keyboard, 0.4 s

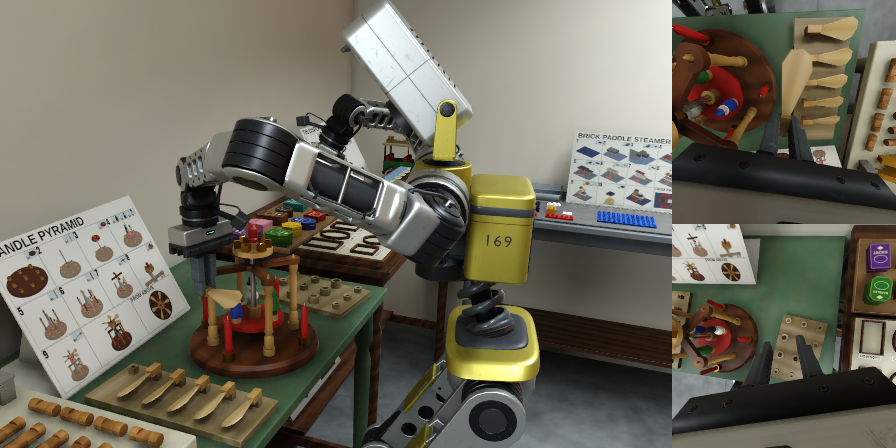R -65 358 1464, -48 88 3, 6 0 100, 33. L -229 451 1077, 3 100 -2, -60 0 -80, 13. Base. Camera 642, 1 29 96, 100 -2 0

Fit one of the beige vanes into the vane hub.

L> d24 r25 w13 q17 x13
